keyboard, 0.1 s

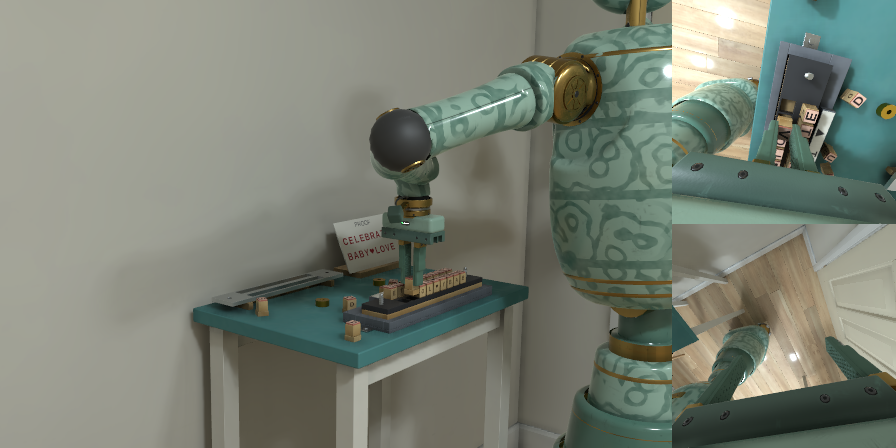R 728 96 2038, 0 100 0, 78 0 62, 110. L 144 361 1502, 0 100 0, -76 0 65, 17. Base. Camera 438, 0 17 99, 100 -1 0

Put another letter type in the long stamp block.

L> x17
